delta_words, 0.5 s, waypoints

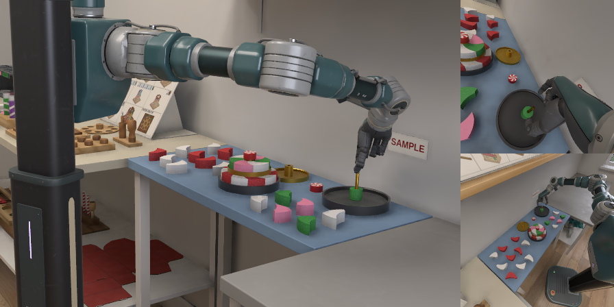R 321 405 1527, -19 98 4, 18 -1 98, 41, tips 18 10 119, 14 89 123, 6 43 74, -10 40 66, -21 39 60. Base. Camera 1307, 1 24 97, 100 -3 0

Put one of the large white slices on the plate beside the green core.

R down 1 open 30t498478503i501516501m500500500r500500500l500500500 B500500500
